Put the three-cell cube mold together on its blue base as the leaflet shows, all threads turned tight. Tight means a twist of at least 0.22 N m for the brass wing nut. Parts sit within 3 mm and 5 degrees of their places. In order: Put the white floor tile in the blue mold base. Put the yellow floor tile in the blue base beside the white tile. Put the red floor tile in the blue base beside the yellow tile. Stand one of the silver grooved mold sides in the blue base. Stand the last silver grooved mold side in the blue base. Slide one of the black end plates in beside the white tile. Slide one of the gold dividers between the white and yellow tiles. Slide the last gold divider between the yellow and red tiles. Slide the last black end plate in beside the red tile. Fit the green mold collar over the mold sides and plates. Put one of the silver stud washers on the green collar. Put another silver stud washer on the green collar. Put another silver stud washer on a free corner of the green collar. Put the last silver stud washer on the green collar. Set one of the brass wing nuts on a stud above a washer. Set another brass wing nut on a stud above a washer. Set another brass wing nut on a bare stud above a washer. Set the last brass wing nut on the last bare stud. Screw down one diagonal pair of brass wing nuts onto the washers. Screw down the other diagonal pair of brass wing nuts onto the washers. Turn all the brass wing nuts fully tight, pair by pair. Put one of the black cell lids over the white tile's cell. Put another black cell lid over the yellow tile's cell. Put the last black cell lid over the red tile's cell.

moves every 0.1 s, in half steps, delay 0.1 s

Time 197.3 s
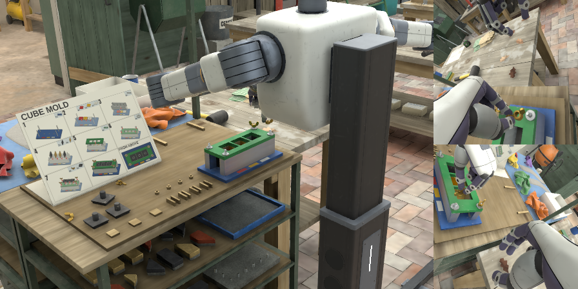C525 R562667721500600500400500509034t515522625i524571625m506572625r490540566l478539560e657612681 L528679686499600500483499401000t515461624i516447626m507455564r490459558l479459553e454627617

hold
L498500500
hold
L500502500502502498500
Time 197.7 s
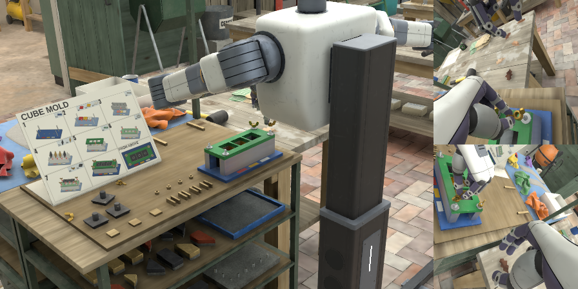C525 R562667720500600500400500509034t515522625i524571625m506572625r490540566l478539560e657612681 L529681687500600500481500402000t515461624i516447626m507455564r490459558l479459553e454629617

L498502502507502493500
L496504502509504487500
L496506502507502489500
L498510500
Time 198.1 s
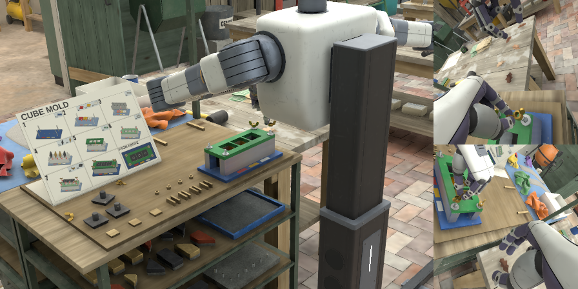C525 R562667721500600500400500509034t515522625i524571625m506572625r490540566l478539560e657612681 L529681687504600503480504402000t515461624i516447626m507455564r490459558l478459553e453630615

L500512502
L500512502
L500512500
L500512498
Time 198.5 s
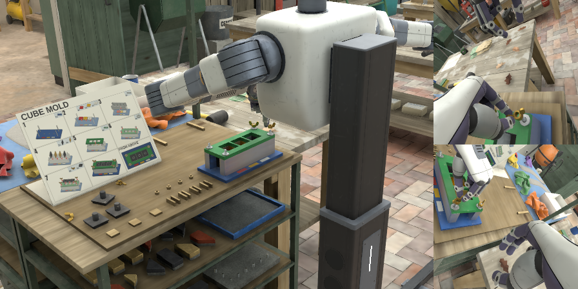C525 R562667720500600500400500510034t515522625i524571625m506572625r490540566l478539560e657612681 L529683687506600505479506402000t515461624i516447626m507455564r490459558l479459553e452632613

L500512498
L500512500
L500512500
L500510500
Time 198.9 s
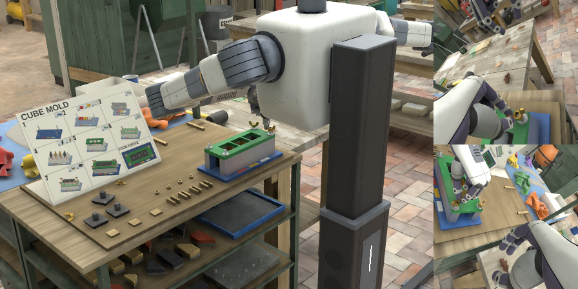C525 R562667720500600500400500509034t515522625i524571625m506572625r490540566l478539560e657612681 L529686687506600505479506402000t515461624i516447626m507455564r490459558l479459553e453633613

L500506500
hold
hold
Lt501496499i501504499
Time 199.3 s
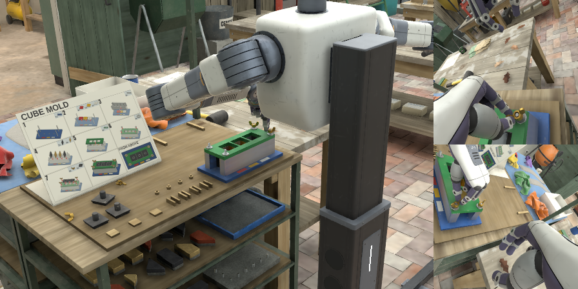C525 R562667720500600500400500509034t515522625i524571625m506572625r490540566l478539560e657612681 L529687687506600505479506402000t515461624i516446626m507455564r490459558l479459553e453634612

Lt500501500i500501500
Lt500502500i500498500
Lt500504500i499496500
Lt500510500i498488499m500501502r500500502l500500502
Li499489499m500501505l500501504
Lt500505500i499493500m500499504r500501506
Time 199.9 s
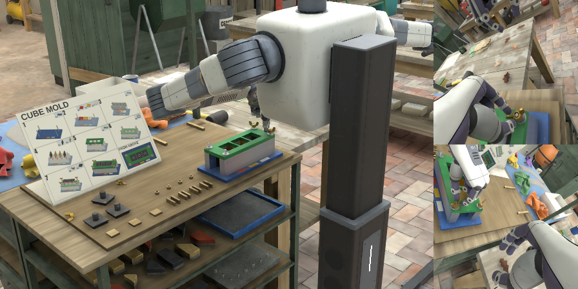C525 R562667720500600500400500509034t515522625i524571625m506572625r490540566l478539560e657612681 L529687687506600505479506402006t514468624i515439626m507456566r490459559l478459554e453634612

Li500498500m499499504l500500503
Lm499499503r500501505l500500502
Lr500500502
L498488500m500500502r500500502l500500501
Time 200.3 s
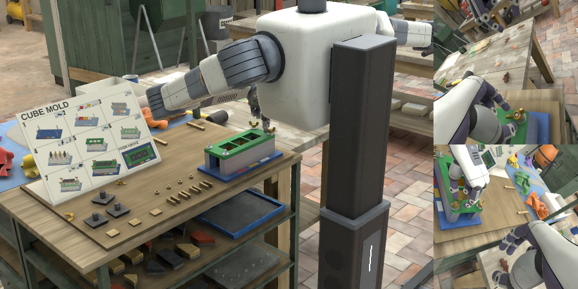C525 R562667720500600500400500509034t515522625i524571625m506572625r490540566l478539560e657612681 L529687687506600505479506402011t515471624i515435625m506455571r490460565l478460558e453634612

L496466500
L473454491500496500500m500500502l501500501e473470493
L434460475500490502500l501501501e449470466
L398480461500484502500m500501501e433478436
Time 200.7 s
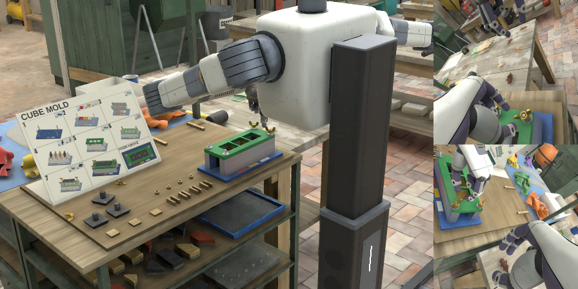C525 R562667721500600500400500509034t515522625i524571625m506572625r490540566l478539560e657612681 L526681686506600505481506402011t515471624i515435625m506455572r490460566l479460559e451631612

L378500454498480500500m500501501l500501501e431488416
L373512452498478500500e436490406
L373516452498478502500e442488403
L375518452498478502500m500500501e448486402
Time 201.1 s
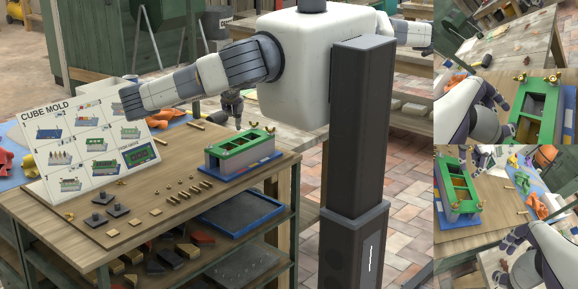C525 R562667720500600500400500509034t515522625i524571625m506572625r490540566l478539560e657612681 L502680677505600505495505400011t515471624i515435625m506456574r490460566l479461560e438628597

L375518452498478502500e455482400
L373518452498480502500e463480401
L373518450498480502500e470478404
L373518452498478502500e478478411
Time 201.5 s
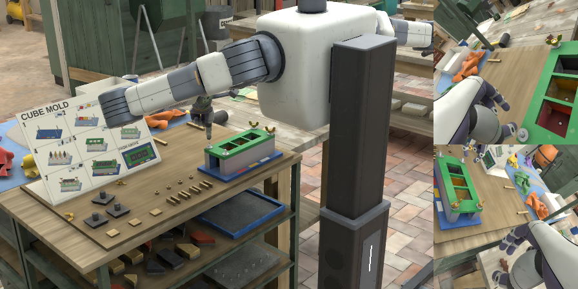C525 R562667720500600500400500510034t515522625i524571625m506572625r490540566l478539560e657612681 L477684667503600504509504401011t515471624i515435625m506456574r490460566l479461560e428625577

L375516452498478502500e483476418
L372516454498478502500e486472422
L374516454498480502500
L375518452498480502500
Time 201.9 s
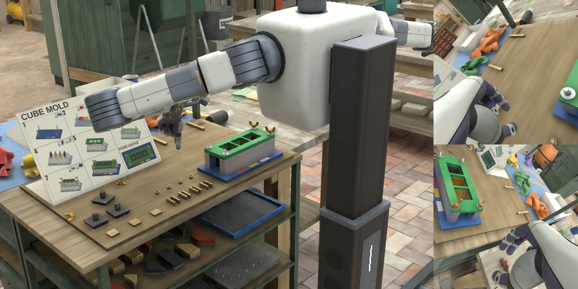C525 R562667720500600500400500510034t515522625i524571625m506572625r490540566l478539560e657613681 L451687658502600503524503403011t515471624i515435625m506456574r490460566l479461560e424620560

L375518452498478502500
L373518452498478502500
L373516452498478502500
L380524455498480500500e501486472
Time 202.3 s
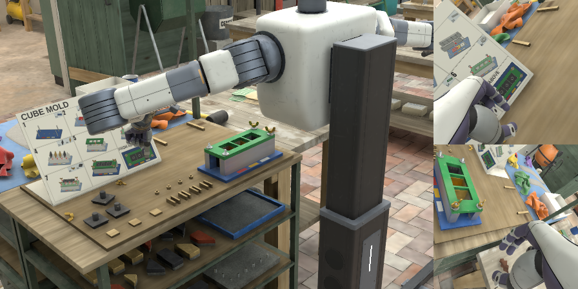C525 R562667720500600500400500509034t515522625i524571625m506572625r490540566l478539560e657612681 L426691648500600502538502408011t515471624i515435625m506456574r490460566l479461560e424616548

L392538460498482500500e499490490
L419552471498486502500e502506500
L456558483
L487546494
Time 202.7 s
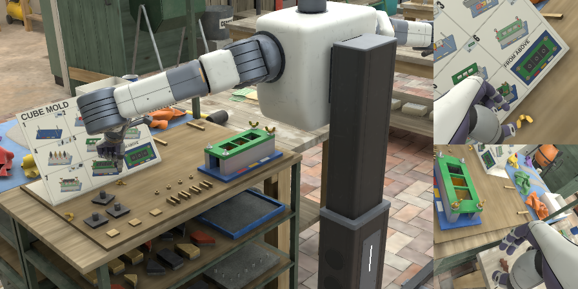C525 R562667720500600500400500509034t515522625i524571625m506572625r490540566l478539560e657612681 L406699641500600501548500412011t514471624i515435625m506456574r490460566l479461560e424614544

L498524500
hold
hold
hold
hold
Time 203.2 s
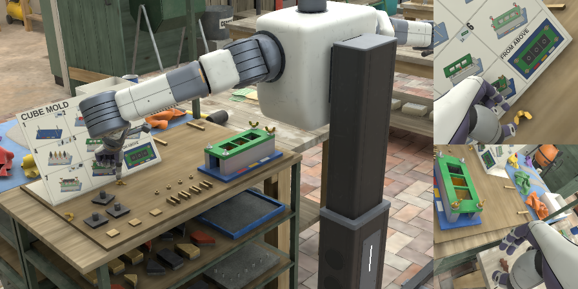C525 R562667720500600500400500509034t515522625i524571625m506572625r490540566l478539560e657612681 L406703640500600501548501412011t514471624i515435625m506456574r490460566l479461560e425617545

L510506497500498500500
L521514496
L521520496498498498500
L512522497
L504520498
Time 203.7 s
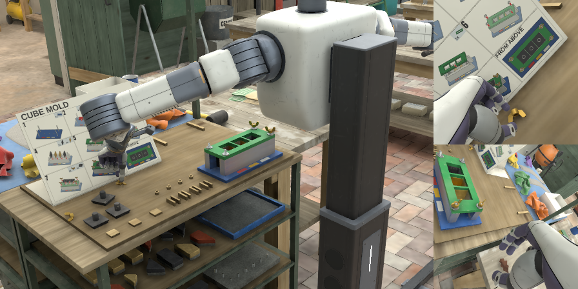C525 R562667720500600500400500509034t515522625i524571625m506572625r490540566l478539560e657612681 L408706640500600500549500413011t514471624i515435625m506456574r490460566l479461560e425619545

L502516500
L500508500
L500506500
L498506502
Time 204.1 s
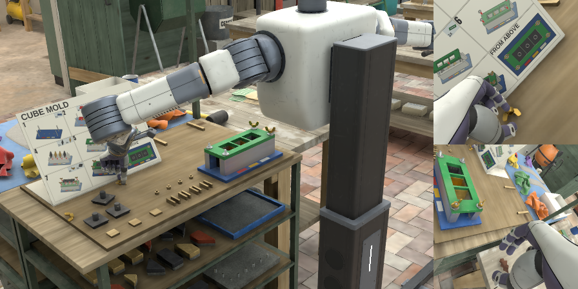C525 R562667720500600500400500509034t515522625i524571625m506572625r490540566l478539560e657612681 L409708640500600500549500413010t514471624i515435625m506456574r490460566l479461560e426620546

L495506508
L493508509
L493508511i499499501
L493508509
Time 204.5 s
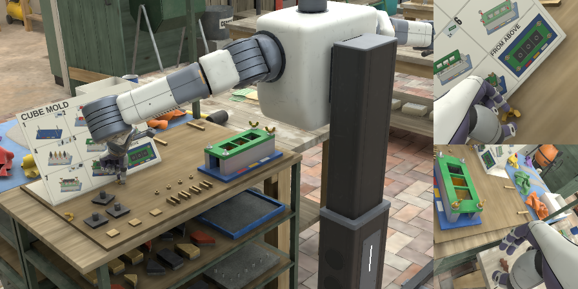C525 R562667720500600500400500509034t515522625i524571625m506572625r490540566l478539560e657612681 L408708641500600500549500413010t514471624i515435625m506456574r490460566l479461560e426621547

L493506507
L495504508
L495500506500498500500
L497480506500496500500
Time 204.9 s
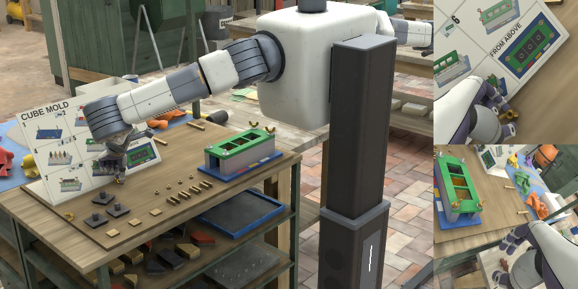C525 R562667720500600500400500509034t515522625i524571625m506572625r490540566l478539560e657612681 L407709643501600500549500413011t514471624i515434626m506456574r490460566l479461560e426621549

L500462502500486500500
L500466504500456500500e500502500
L498486504500422500500e506526521
L497498506500402502500e511542544
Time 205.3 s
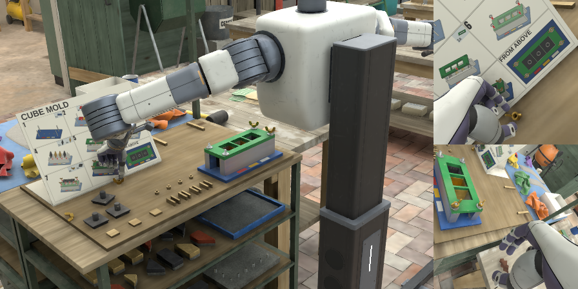C525 R562667720500600500400500509034t515522625i524571625m506572625r490540566l478539560e657612681 L407704644501600500560499420010t514471624i515435626m506456574r490460566l479461560e425621549

L495500508500396502500
L495500508500396502500
L495500506498400500500e517536580
L498500504498420500500
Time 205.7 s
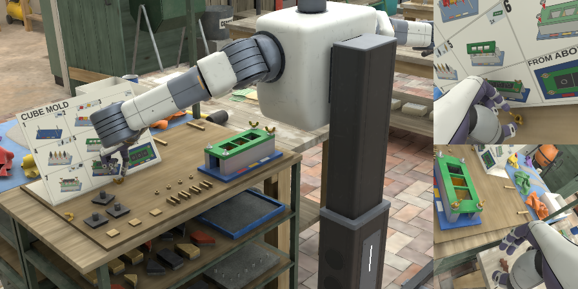C525 R562667720500600500400500509034t515522625i524571625m506572625r490540566l478539560e657612681 L406704645500600501597500477010t514471624i515435626m506456574r490460566l479461560e428629559

L500500504498442500500
L500502500498468502500
L500500500
hold
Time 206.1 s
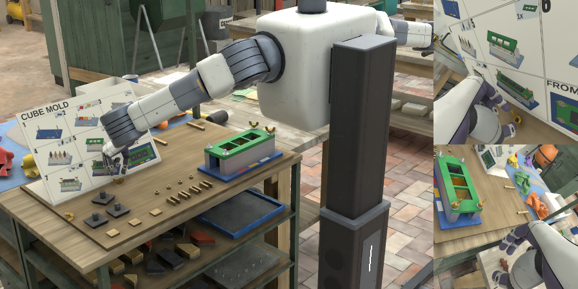C525 R562667721500600500400500509034t515522625i524571625m506572625r490540566l478539560e657613681 L405704645500600500598500520010t514471624i515435626m506456574r490460566l479461560e431634570

hold
hold
L500500500500506500500t500511500i500490499
L500500500502510498500t500513500i500488499
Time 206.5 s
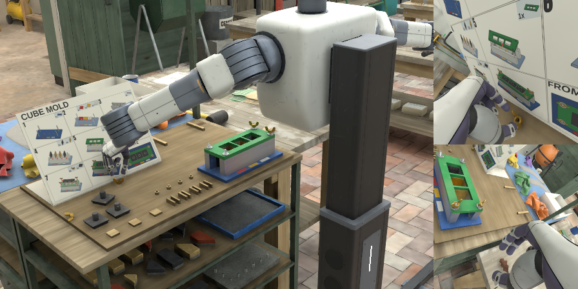C525 R562667720500600500400500509034t515522625i524571625m506572625r490540566l478539560e657613681 L405704645500600500598500520011t514471624i515435626m506456574r490460566l479461560e431634570

L500500498502512498500
L500500500500512500500i500495500
hold
hold
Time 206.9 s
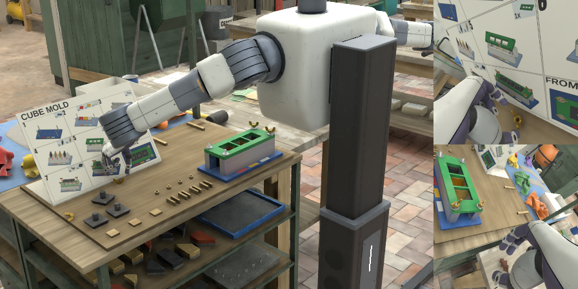C525 R562667720500600500400500509034t515522625i524571625m506572625r490540566l478539560e657613681 L405704645500600500599500512029t514483624i515423625m506456574r490460566l479461560e430633568

hold
L500502500502492500500
L498504498502482500500
L500508498500476500500
L500512500500478500500
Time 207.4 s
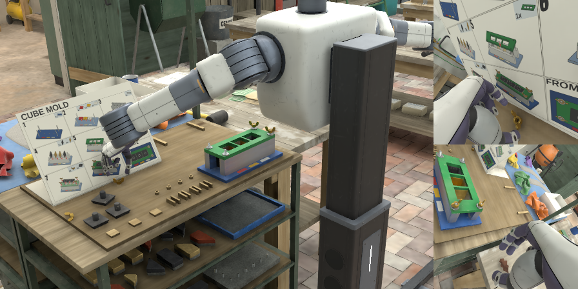C525 R562667720500600500400500509034t515522625i524571625m506572625r490540566l478539560e657613681 L405704645500600501599500517029t514484624i515423625m506456574r490460566l479461560e431634568

L502518502500486500500
L500522500
L500522500e503502508
L498518500
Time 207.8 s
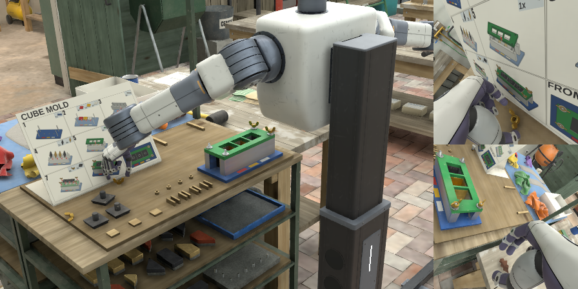C525 R562667721500600500400500509034t515522625i524571625m506572625r490540566l478539560e657613681 L405708645500600501596500528029t514484624i515423625m506456574r490460566l479461560e433636572

L498510500
hold
hold
hold
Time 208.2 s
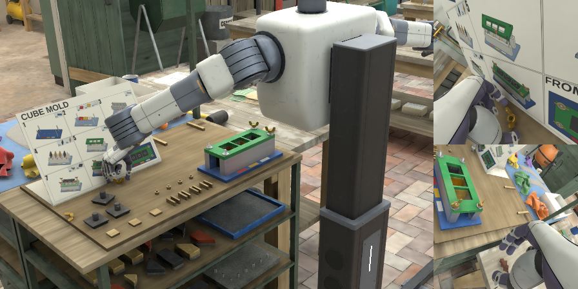C525 R562667720500600500400500509034t515522625i524571625m506572625r490540566l478539560e657613681 L405710645500600501596500527029t514484624i515423625m506456574r490460566l479461560e433636572

Lt501493500i500505500
hold
Li500505500
Lt500496500i500504500
Lt500496500i500504500
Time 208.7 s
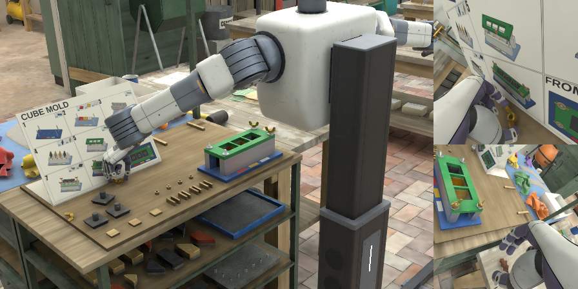C525 R562667720500600500400500509034t515522625i524571625m506572625r490540566l478539560e657613681 L405710645500600501596500527021t515477624i515427625m506456574r490460566l479461560e433636572

Lt500500499i500501500
Lt500496499i500505499m500500498r500500498l500500499
Lt501494499i501507499m500500497r500500497l501500497
Lt501493499m500500497
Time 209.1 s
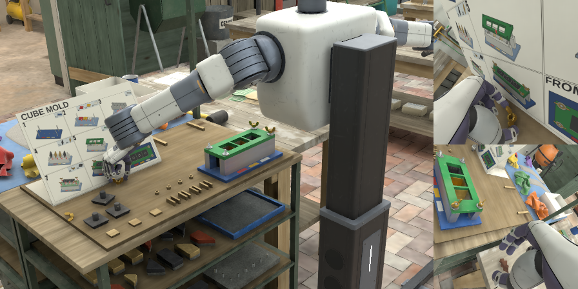C525 R562667720500600500400500509034t515522625i524571625m506572625r490540566l478539560e657613681 L405710645500600501596500527018t515476624i515430625m506456573r490460565l479461559e433636572

Lt500494499i500505499m500500497r500500497l501499497
L504488502t500496499i500504499m500500497r500500497l500500497
L506478503500502500500t499500501i499501501m500500504r500500503l500500503
hold
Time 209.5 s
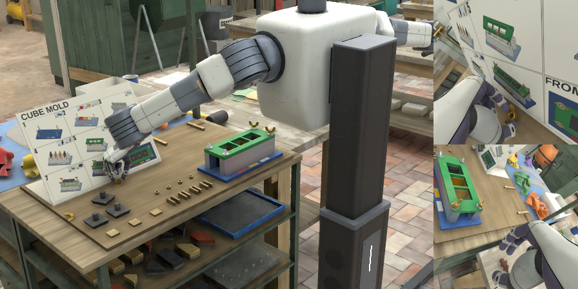C525 R562667720500600500400500509034t515522625i524571625m506572625r490540566l478539560e657613681 L406709645500600501596500527007t516469623i516437624m506456569r491460562l479461555e433636572

Lt499500501i499501501m500500504
Lt500497500i500504500l500500501
L500500500t500496500i501505500
Li501505500
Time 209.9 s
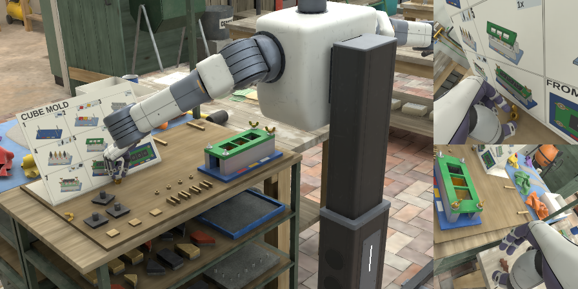C525 R562667720500600500400500509034t515522625i524571625m506572625r490540566l478539560e657613681 L406707645500600501596500527006t515468624i515438625m506457574r491460566l479461559e432635572

Lt500497500i501505500
Lt500497500i500505500
Lt500497500i500505500
Lt500497500i501505500
